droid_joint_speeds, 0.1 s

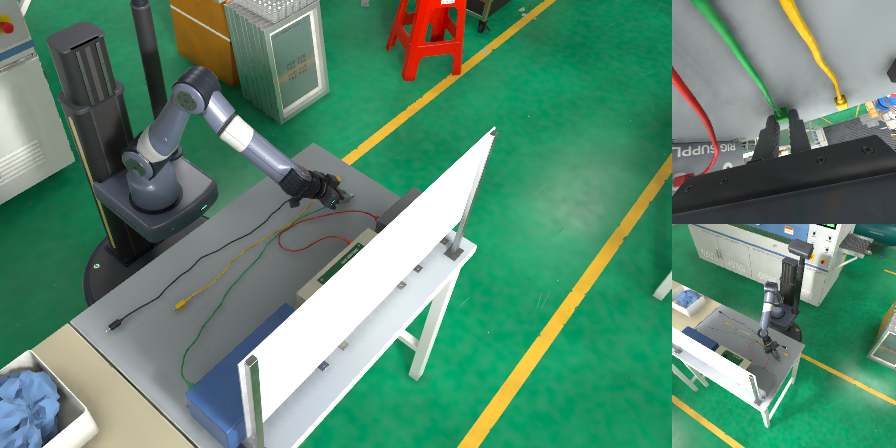R joints -18 38 83 61 44 -95, 562 306 18, 22 71 -66, -95 30 0, 15. Torso joints 309. Base. Camera 1277 -707 1345, -38 53 -76, 76 64 6

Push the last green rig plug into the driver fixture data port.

[0.03, -0.08, -0.01, -0.09, 0.04, 0.12, 1.00, 0.001, 0.000, 0.000, 0.00]
